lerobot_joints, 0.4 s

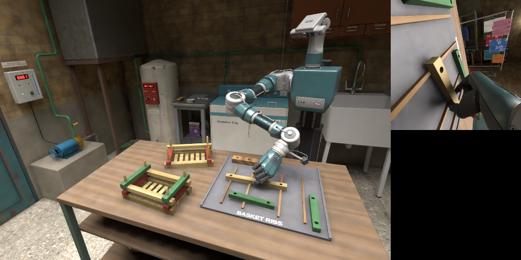R joints 79 20 -102 95 27 -91 55, 597 -49 896, 17 -62 -76, 96 26 0, 8, tips 15 30 124, 16 62 125, 7 43 65, -10 41 58, -21 39 54. Torso joints 707. Base. Camera 1298 237 1427, -71 -60 -38, -62 78 -6
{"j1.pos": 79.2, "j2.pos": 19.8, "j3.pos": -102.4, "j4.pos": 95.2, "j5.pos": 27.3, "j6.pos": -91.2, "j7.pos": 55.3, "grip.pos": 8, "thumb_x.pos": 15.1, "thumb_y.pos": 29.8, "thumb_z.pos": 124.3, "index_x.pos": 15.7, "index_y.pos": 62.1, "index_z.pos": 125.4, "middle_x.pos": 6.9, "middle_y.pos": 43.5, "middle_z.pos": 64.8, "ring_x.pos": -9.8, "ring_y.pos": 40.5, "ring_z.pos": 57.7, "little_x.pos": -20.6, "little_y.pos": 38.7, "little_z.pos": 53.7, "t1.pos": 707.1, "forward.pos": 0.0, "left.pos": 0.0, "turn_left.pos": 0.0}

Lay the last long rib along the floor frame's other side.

{"j1.pos": 81.4, "j2.pos": 22.4, "j3.pos": -100.7, "j4.pos": 98.2, "j5.pos": 29.1, "j6.pos": -92.0, "j7.pos": 52.9, "grip.pos": 0, "thumb_x.pos": 15.5, "thumb_y.pos": 39.7, "thumb_z.pos": 121.9, "index_x.pos": 17.1, "index_y.pos": 52.6, "index_z.pos": 122.7, "middle_x.pos": 6.9, "middle_y.pos": 43.5, "middle_z.pos": 64.7, "ring_x.pos": -10.4, "ring_y.pos": 41.1, "ring_z.pos": 57.6, "little_x.pos": -20.3, "little_y.pos": 39.2, "little_z.pos": 54.0, "t1.pos": 707.1, "forward.pos": 0.0, "left.pos": 0.0, "turn_left.pos": 0.0}
